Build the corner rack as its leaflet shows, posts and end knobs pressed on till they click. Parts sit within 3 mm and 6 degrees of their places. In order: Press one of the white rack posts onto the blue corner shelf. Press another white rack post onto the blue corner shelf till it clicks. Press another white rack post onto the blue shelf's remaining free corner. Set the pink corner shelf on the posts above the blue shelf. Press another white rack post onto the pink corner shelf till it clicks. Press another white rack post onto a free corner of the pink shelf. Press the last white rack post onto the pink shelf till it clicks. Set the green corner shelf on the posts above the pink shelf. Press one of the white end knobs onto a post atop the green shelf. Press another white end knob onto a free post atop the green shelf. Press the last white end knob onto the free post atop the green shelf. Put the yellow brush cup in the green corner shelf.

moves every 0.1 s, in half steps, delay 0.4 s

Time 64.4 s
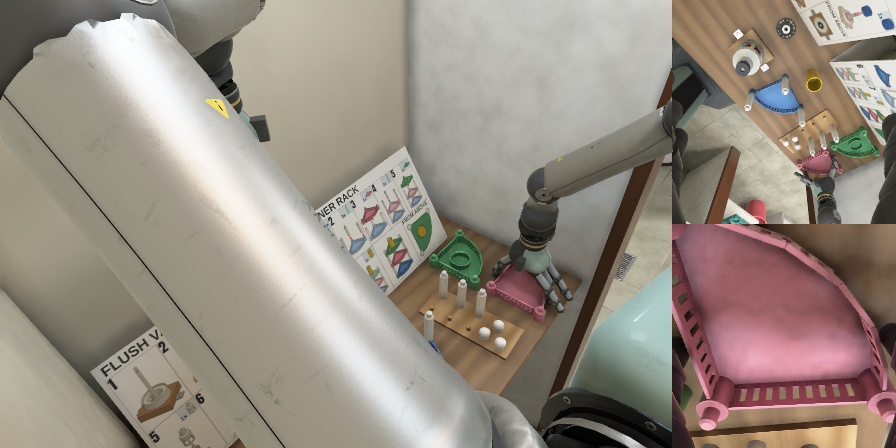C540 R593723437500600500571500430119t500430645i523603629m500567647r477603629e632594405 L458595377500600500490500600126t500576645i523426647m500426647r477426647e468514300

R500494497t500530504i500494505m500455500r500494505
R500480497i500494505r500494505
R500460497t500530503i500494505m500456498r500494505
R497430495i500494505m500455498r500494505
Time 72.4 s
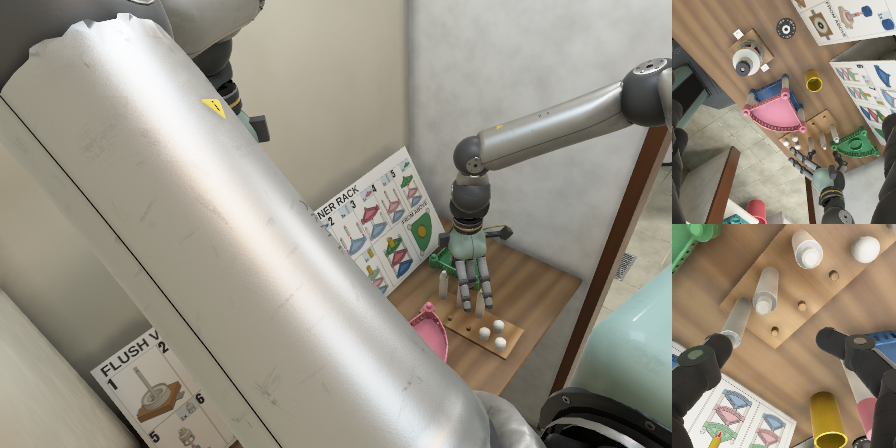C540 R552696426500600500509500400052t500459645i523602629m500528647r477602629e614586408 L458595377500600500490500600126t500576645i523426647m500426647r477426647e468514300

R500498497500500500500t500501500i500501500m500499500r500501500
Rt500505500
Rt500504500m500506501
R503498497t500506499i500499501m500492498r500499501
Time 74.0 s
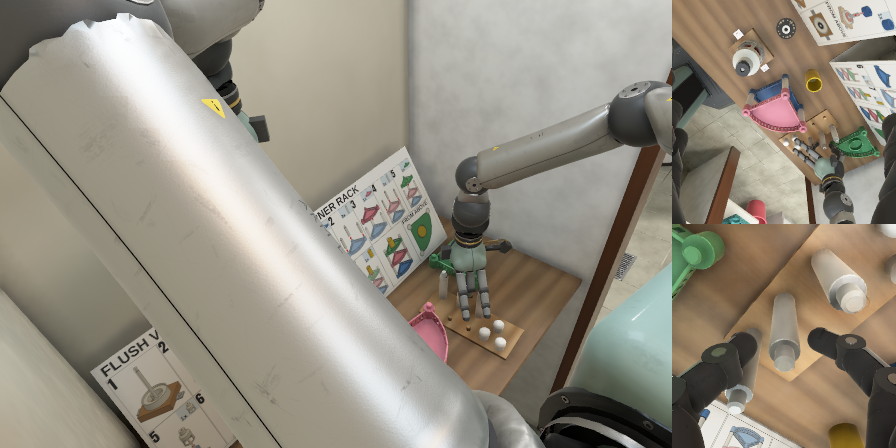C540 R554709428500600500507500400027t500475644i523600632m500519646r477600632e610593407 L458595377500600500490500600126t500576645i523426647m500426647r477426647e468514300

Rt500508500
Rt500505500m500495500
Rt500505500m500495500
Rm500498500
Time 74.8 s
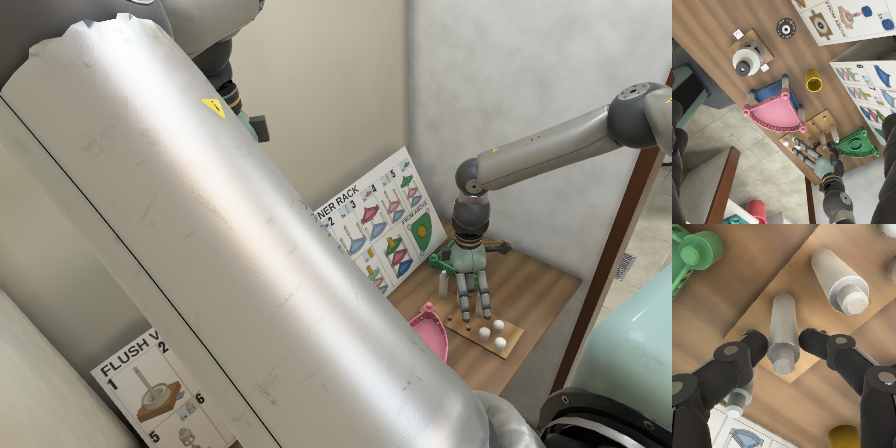C540 R554709428500600500507500400018t500481645i523602629m500517647r477602629e610593407 L458595377500600500490500600126t500576645i523426647m500426647r477426647e468514300

R500464497i500494505m500466480r500494505e500476506
R500436494t500523489i500493505r500493505
R496412489i500493504r500493504
R489402473i500493504m500466481r500493504
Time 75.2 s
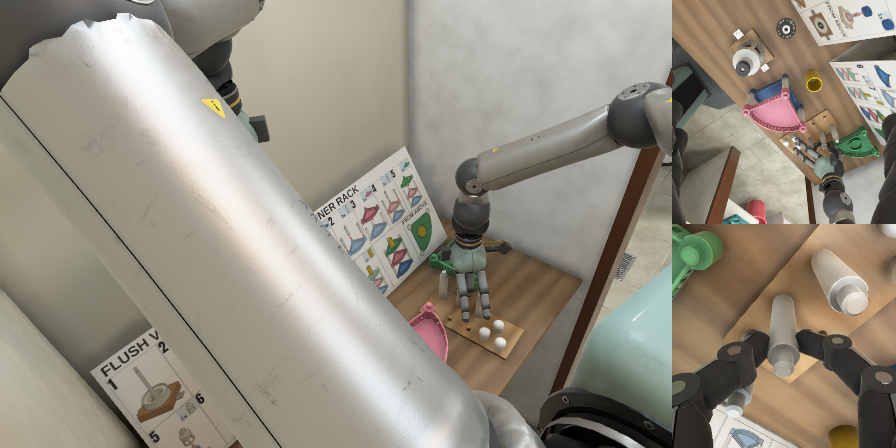C540 R554708428500600500507500400013t500483644i523597633m500514646r477597633e611592407 L458595377500600500490500600126t500576645i523426647m500426647r477426647e468514300

R480408452i500493504r500493504
R472422434t500522490i500493504r500493504
R465434421i500493504r500493504
R461448413498502499500i500493503m500467481r500493503e465476502
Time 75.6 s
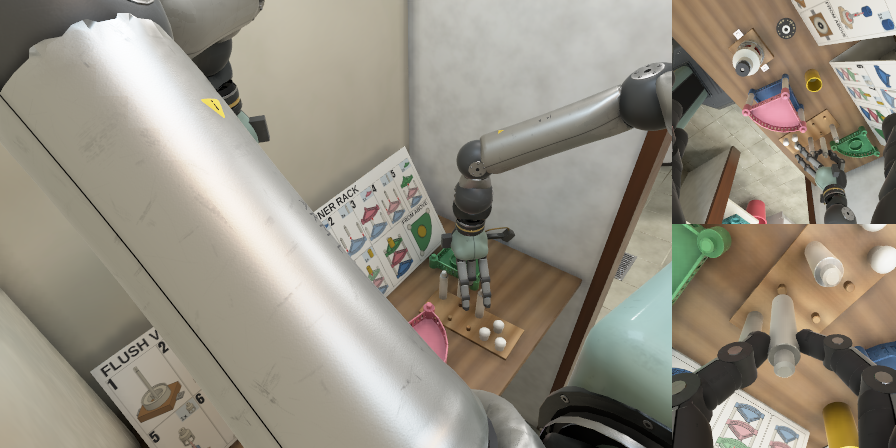C540 R553693427500600501507501400013t500484644i523589639m500514646r477589639e615583409 L458595377500600500490500600126t500576645i523426647m500426647r477426647e468514300

R458460407e450464500 Le506506508
R458470404e443470496
R456472400e434464494
R459478400e429474488
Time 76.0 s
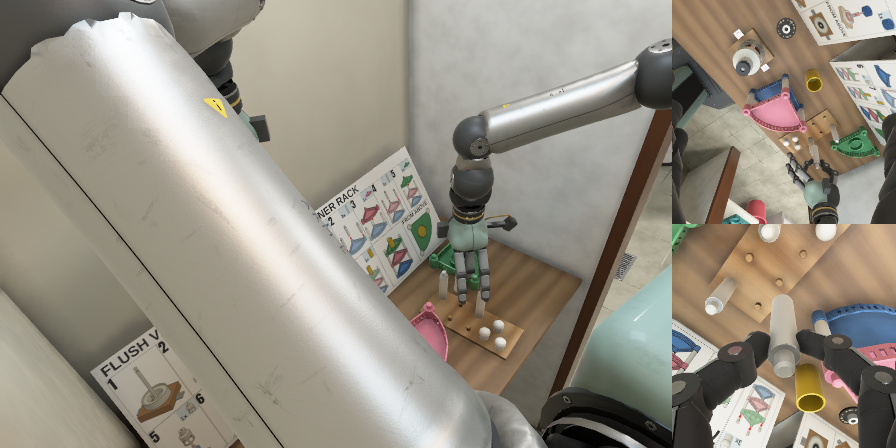C540 R546677412500600501507501400013t500484644i523581644m500514646r477581644e613576409 L458595377500600500490500600126t500576645i523426647m500426647r477426647e469514300

R457480402e431486486
R457482402e421478478 Le504508508
R456482403e415474473
R458490407
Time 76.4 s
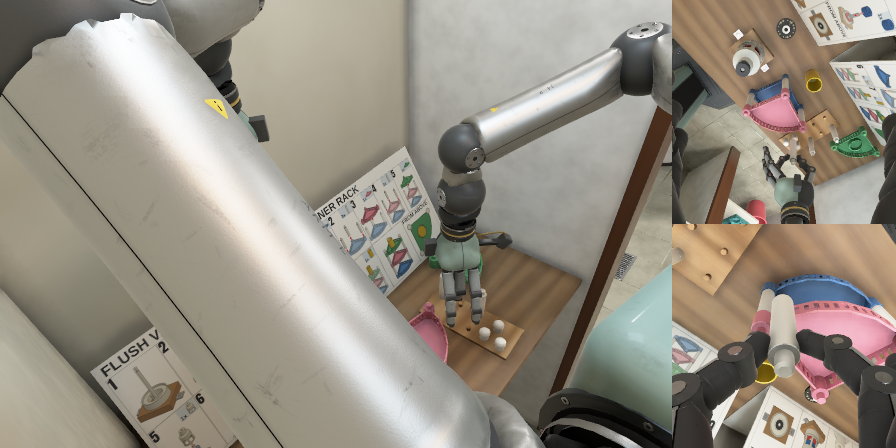C540 R537670391500600501506501400013t500484644i523577645m500514646r477577645e599569408 L458594377500600500490500600126t500576645i523426647m500426647r477426647e468513300

R464504412
R476512441
R488514471
R497510487
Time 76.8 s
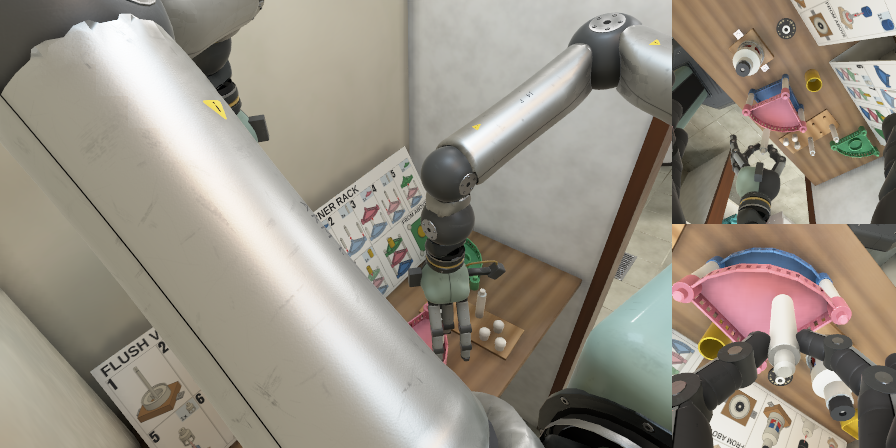C540 R527667370500600501506501400013t500484644i523577645m500514646r477577645e582565403 L458594377500600500490500600126t500576645i523426647m500426647r477426647e468513300

hold
hold
hold
R501506498497500500500
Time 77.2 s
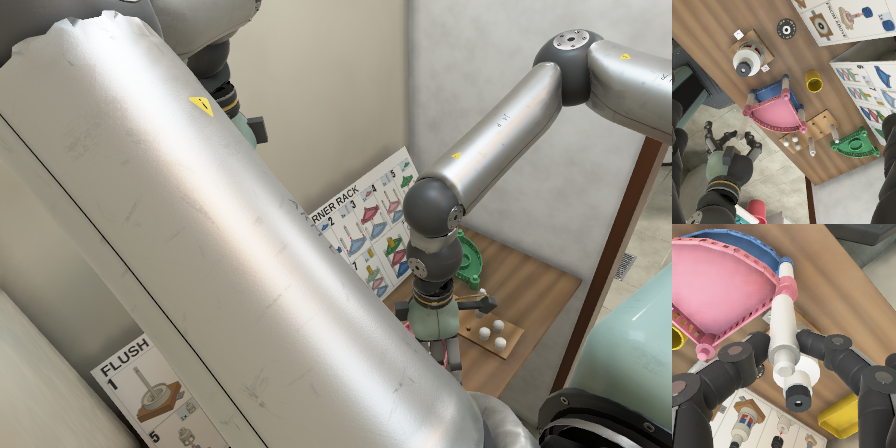C540 R522669359500600501506501400013t500484644i523577645m500514646r477577645e575568399 L458595376501600500490500600126t500576645i523426647m500426647r477426647e468513300

R500516500
R502518501497500500500
R503516500
R503516500
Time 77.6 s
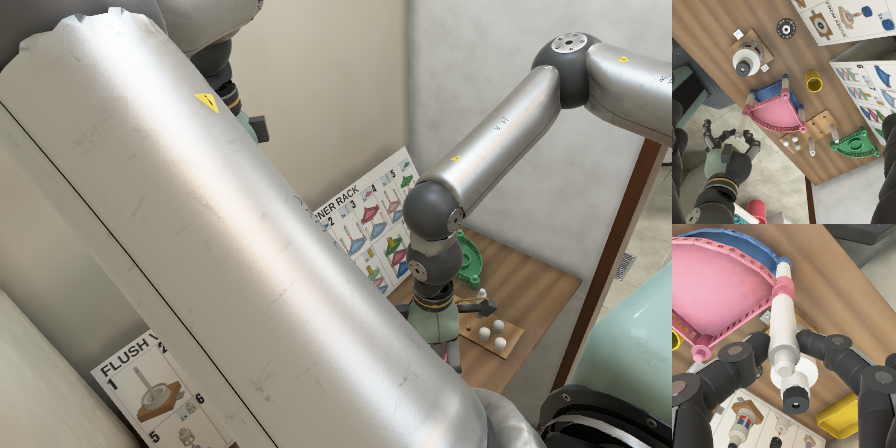C540 R522670359500600500506500400013t500484644i523577645m500514646r477577645e575569399 L458595376500600500490500600126t500576645i523426647m500426647r477426647e468513300

R501516498
R501518498
R503520497
R504522498
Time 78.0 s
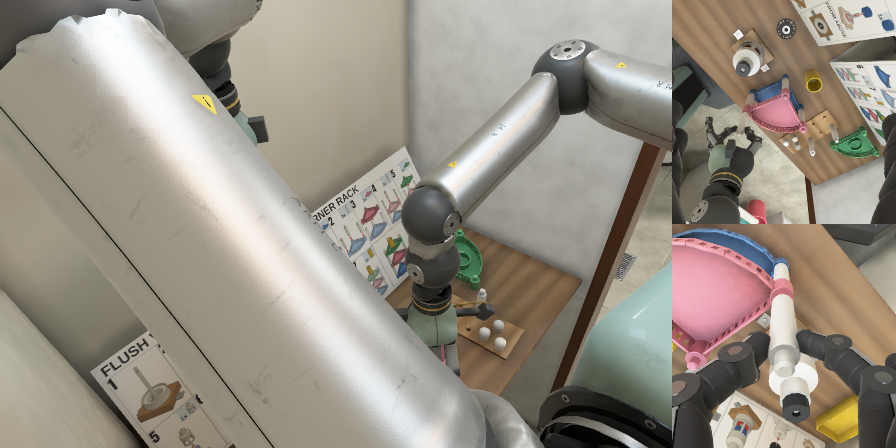C540 R522674359500600498506498400013t500484644i523577645m500514646r477577645e575572399 L458595377501600500490500600126t500576645i523426647m500426647r477426647e468513300

R506526500t500523489m500465480
R503528500t500524488m500463478
Rt500526487m500459475
R504516498t500528485m500456472
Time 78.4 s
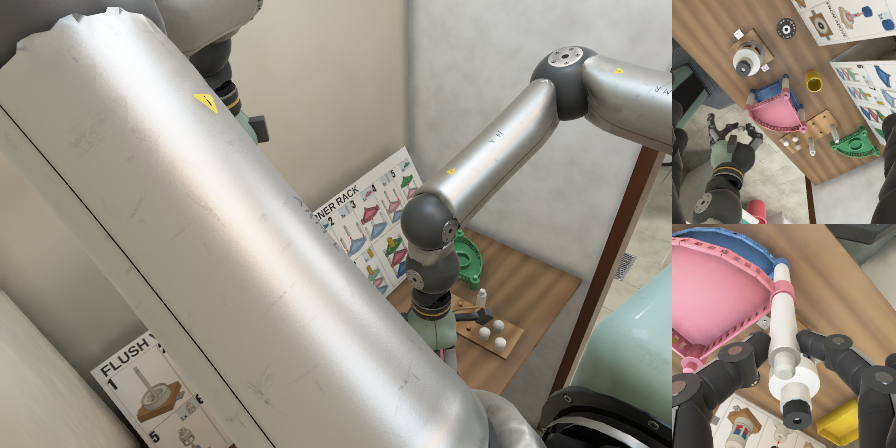C540 R522676359499600498506499400013t500484644i523577645m500514645r477577645e575573399 L458594376500600500490500600126t500576645i523426647m500426647r477426647e468513300

R506504500t500528485m500455471
R504494498t500528484m500455470
R503486497t500529484
R503486497
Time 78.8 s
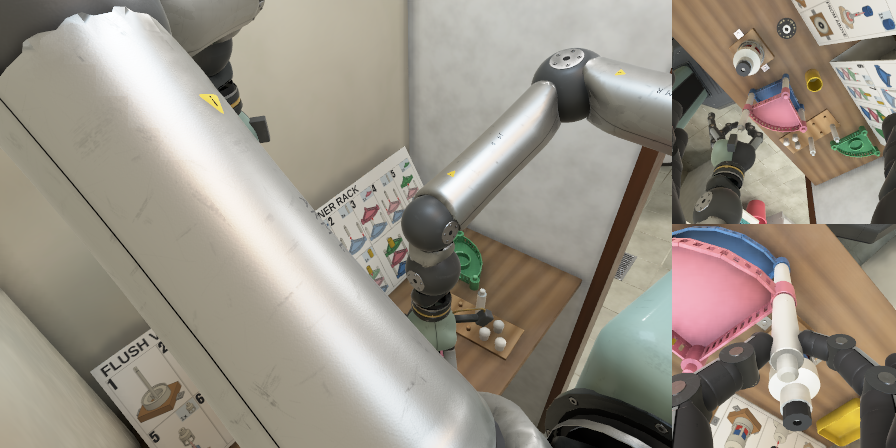C540 R521677359499600498507498400012t500485643i523577645m500515645r477577645e575574399 L458595376500600500490500600126t500576645i523426647m500426647r477426647e468514301

hold
hold
hold
hold
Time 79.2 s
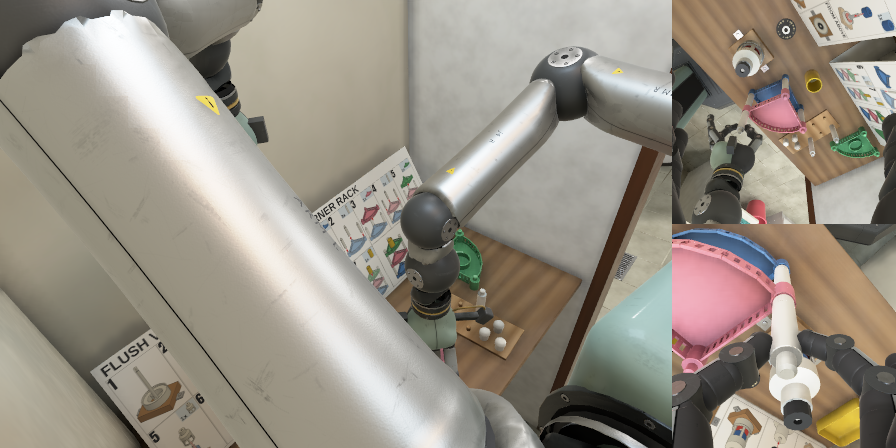C540 R521675359500600498506498400013t500485643i523577645m500515645r477577645e576572400 L458595377501600500490500600126t500576645i523426647m500426647r477426647e468513300

R501504498
R501508498t500523489m500464480
R501506498t500508497m500487495
Rt500499500m500499500
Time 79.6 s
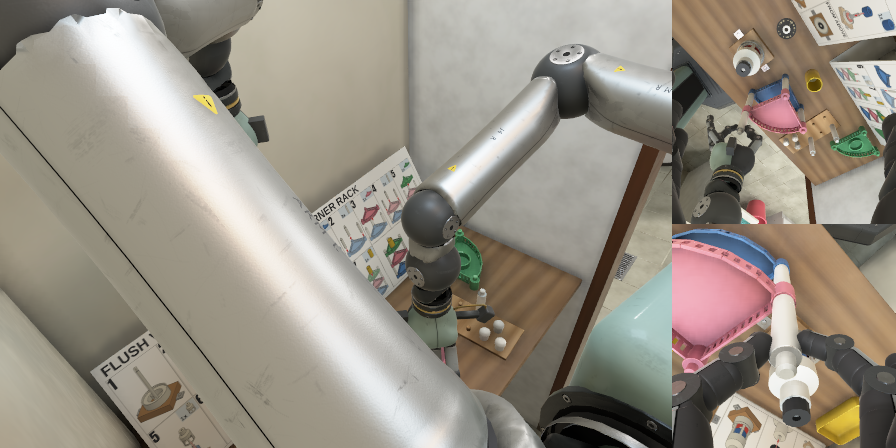C540 R522674359500600498506498400013t500485643i523577645m500515645r477577645e576572400 L458594376500600500490500600126t500576645i523426647m500426647r477426647e468513300

Rm500500499
Rm500500499
R503500500t500500499m500500499
Rt500497500i500502499m500502500r500502499
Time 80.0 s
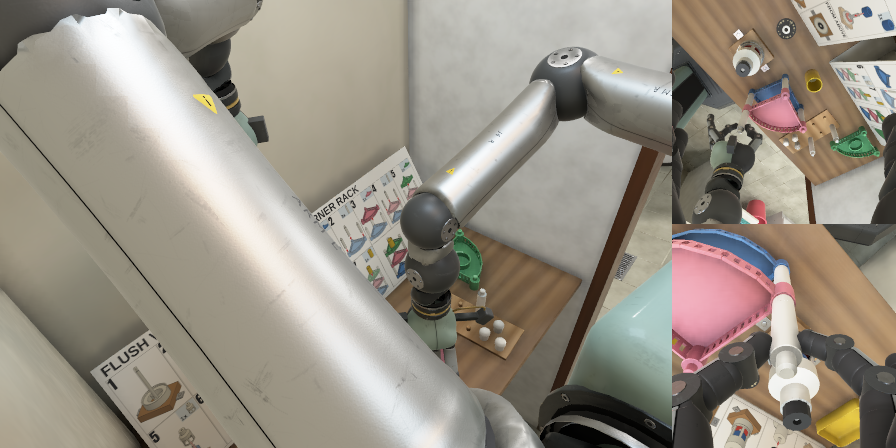C540 R522676359500600498506498400014t500484644i523577645m500516646r477577645e575573399 L458595376501600500490500600126t500576645i523426647m500426647r477426647e468513300

Rm500503500
Rt500497500
Ri500505498r500505498
R503496497t500497501i500514493m500502501r500514493
R501484498t500495501i500516490m500504501r500516490
R503468500t500495501i500515490m500504501r500515490
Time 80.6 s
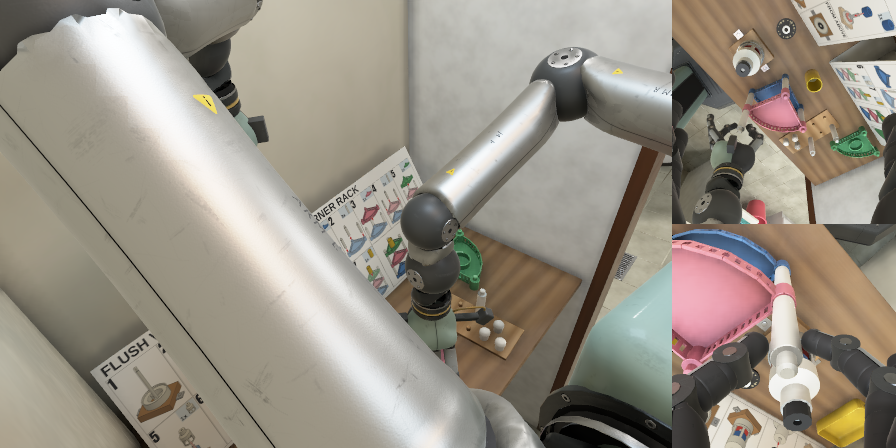C540 R522676359500600498506498400023t500480644i523579644m500520645r477579644e575573399 L458595376501600500490500600126t500576645i523426647m500426647r477426647e468513300

R509450508t500496501i500511492r500511492
R516440518e519440505
R530456539i500505496m500501500r500505496e535434511
R543480557t500499500e553464518
R552508572500498500500t500499500
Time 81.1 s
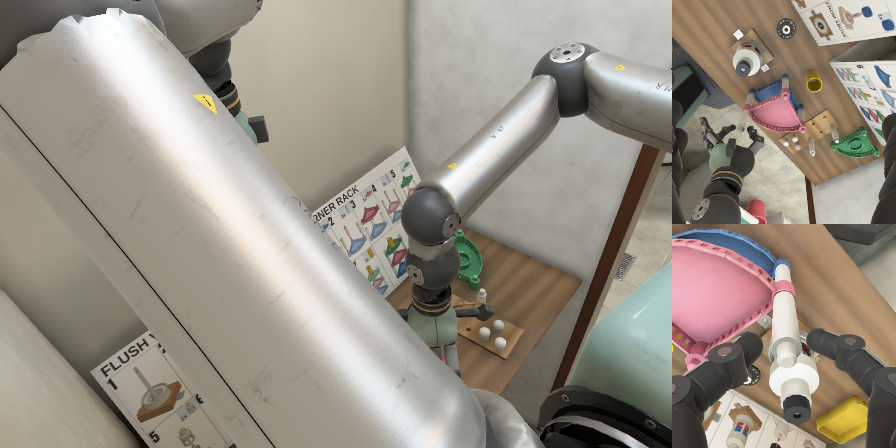C540 R522671359500600498507498400030t500476644i523596634m500524646r477596634e577569400 L458595376501600500490500600126t500576645i523426647m500426647r477426647e468513300

R557530579
R557542579501498498500e572532524
R555546578e564532517
R552548572502498501500
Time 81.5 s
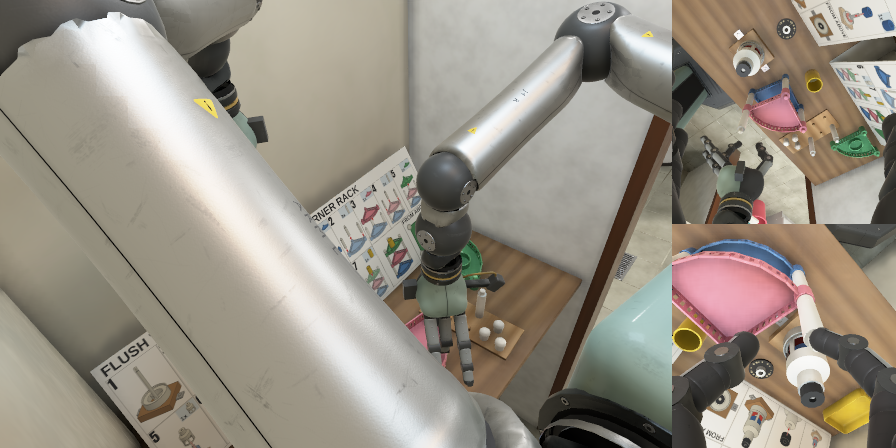C540 R529664369500600498507498400033t500474645i523602630m500525647r477602630e588560404 L458594376501600500490500600126t500576645i523426647m500426647r477426647e468513300

R553550573
R553550573503498500500
R552548572
R552552572
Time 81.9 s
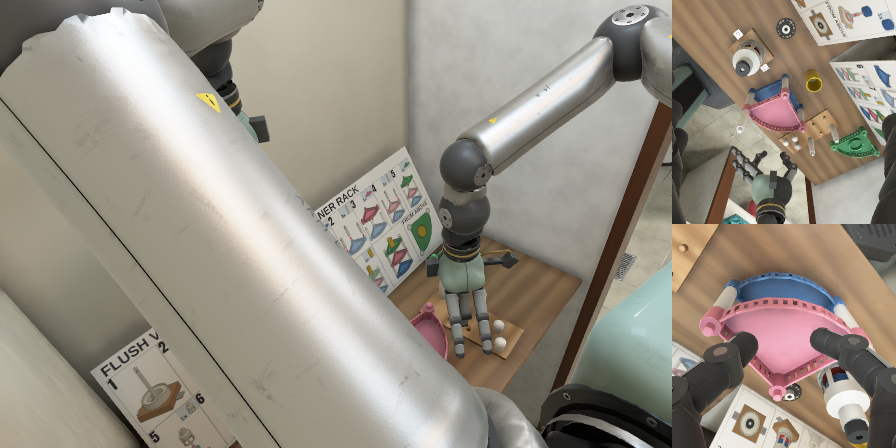C540 R541673387500600499508499400034t500474645i523602630m500525647r477602630e603566409 L458595377500600500490500600126t500576645i523426647m500426647r477426647e468513300

R550552574502498501500
R547550565
R540548558
R530538539
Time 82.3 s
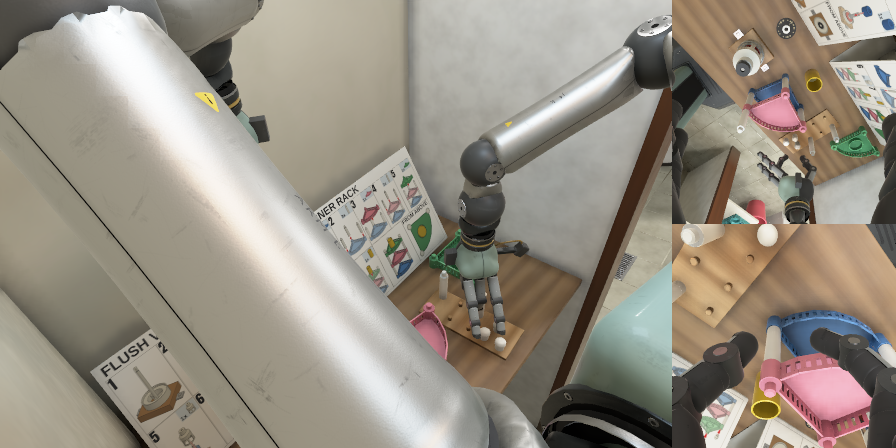C540 R552685404500600499509499400034t500474645i523602630m500525647r477602630e614572410 L458595377500600500490500600126t500576645i523426647m500426647r477426647e468513300

R515524520
R506512508
hold
hold
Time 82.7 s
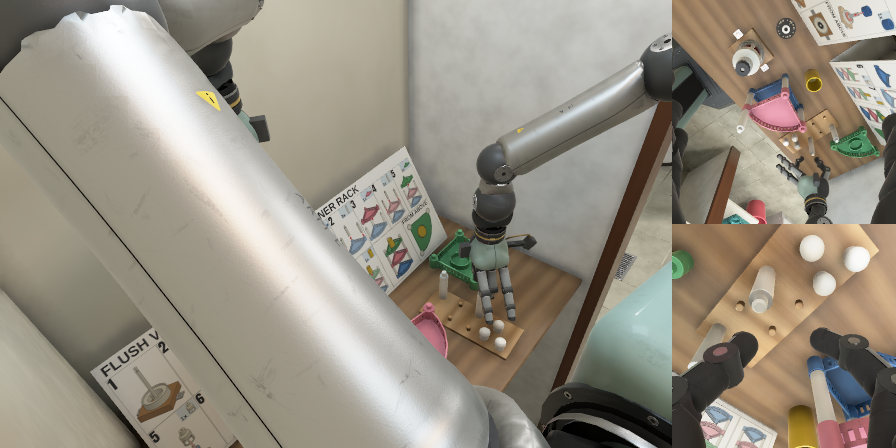C540 R562696418500600499510499401034t500474645i523602630m500525647r477602630e619577409 L458595377500600500490500600126t500576645i523426647m500426647r477426647e468513300

hold
hold
hold
R500510497
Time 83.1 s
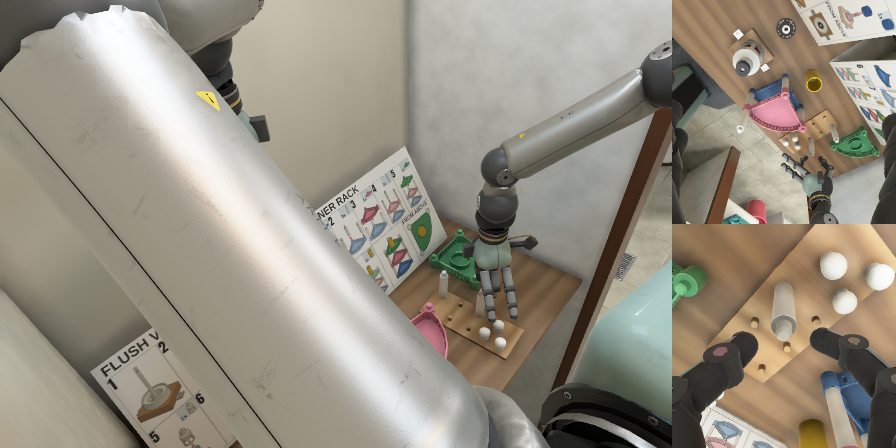C540 R563699420500600500510500401034t500474645i523602630m500525647r477602630e619578409 L458595377500600500490500600126t500576645i523426647m500426647r477426647e468513300

R500524497
R500532497
R497534497t500502500m500498500
R500530497t500503499m500496499e491532495
R501518498t500509497i500496503m500487496r500496503e498522496
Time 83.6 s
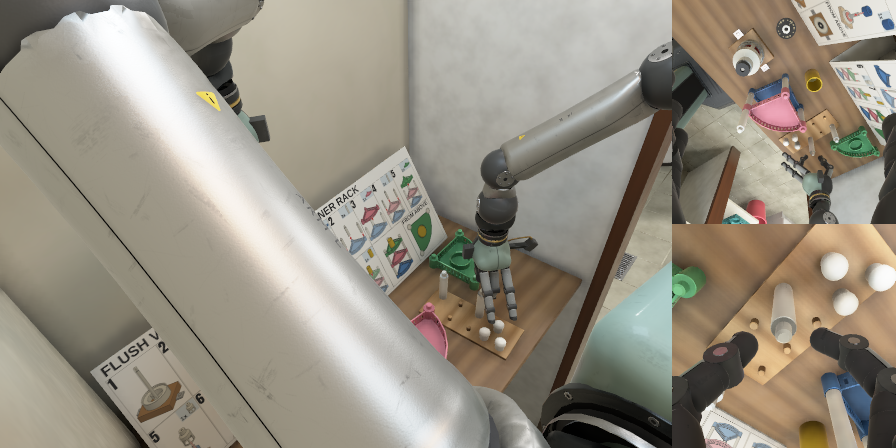C540 R563702420500600500510500401034t500474645i523602630m500525647r477602630e619580409 L458595377500600500490500600126t500576645i523426647m500426647r477426647e468513300

R503508497t500501500i500501500m500498500r500501500e493510499
Rt500506499i500498502m500492498r500498502
Rt500497501i500503498m500506502r500503498
Rt500499501m500502501
